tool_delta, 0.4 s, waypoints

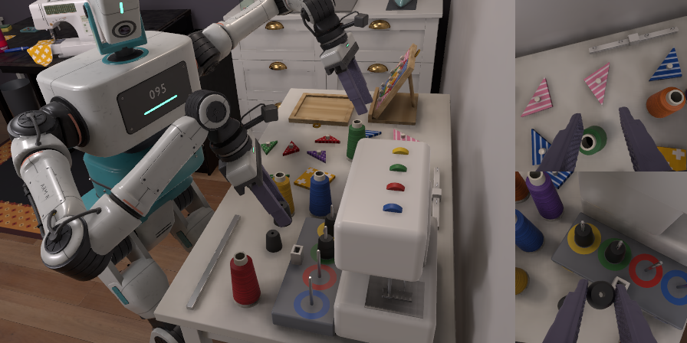R -13 563 677, 41 91 2, 3 0 -100, 34. L 209 522 1019, 39 91 -17, -41 0 -91, 46. Base. Camera 703, -6 56 82, 99 11 0

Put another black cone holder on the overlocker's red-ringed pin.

R552578517490500521494 L500500500 B500500500
